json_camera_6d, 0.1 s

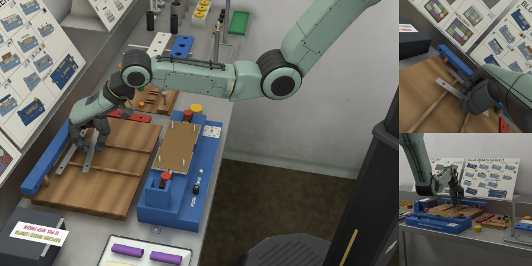R -280 33 1147, -5 76 65, -100 -5 -2, 11, tips 19 41 149, 30 71 150, 8 71 149, -14 49 72. Base. Camera 855, 4 -76 -65
{"arm": {"position": [-0.280, 0.033, 1.147], "rotation": [-0.017, 0.648, -0.761, -0.999, -0.047, -0.018], "gripper": 0.011, "thumb": [0.019, 0.041, 0.149], "index": [0.030, 0.071, 0.150], "middle": [0.008, 0.071, 0.149], "ring": [-0.014, 0.049, 0.072]}, "base": [0.000, 0.000, 0.000]}

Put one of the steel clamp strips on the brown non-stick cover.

{"arm": {"position": [-0.254, 0.026, 1.143], "rotation": [-0.052, 0.647, -0.761, -0.998, -0.070, 0.009], "gripper": 0.000, "thumb": [0.021, 0.059, 0.142], "index": [0.029, 0.061, 0.147], "middle": [0.007, 0.064, 0.146], "ring": [-0.014, 0.050, 0.069]}, "base": [0.000, 0.000, 0.000]}
